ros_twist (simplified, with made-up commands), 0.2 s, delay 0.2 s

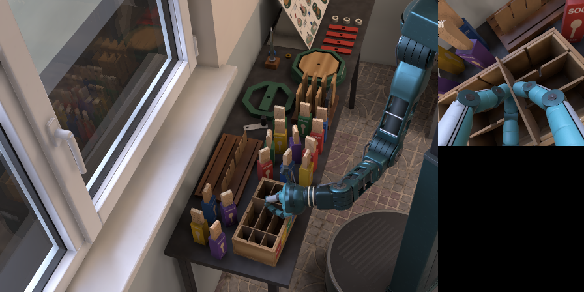R 200 474 106, 68 23 -70, -36 -72 -59, 2, tips 0 -8 152, 10 6 154, -7 4 152. Base. Camera -586 1179 1527, 56 -39 -73, -64 -76 -9

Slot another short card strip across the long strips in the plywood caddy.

twist: {linear: {x: 0.001, y: 0.002, z: -0.010}, angular: {x: -0.41, y: 0.86, z: 0.00}}
gripper: {position: 0.000}
thumb: {thumb_x: 0.000, thumb_y: 0.000, thumb_z: 0.000}
index: {index_x: 0.005, index_y: 0.000, index_z: -0.003}
middle: {middle_x: 0.000, middle_y: 0.000, middle_z: 0.000}
cmd_vel: {linear: {x: 0.000, y: 0.000}, angular: {z: 0.00}}
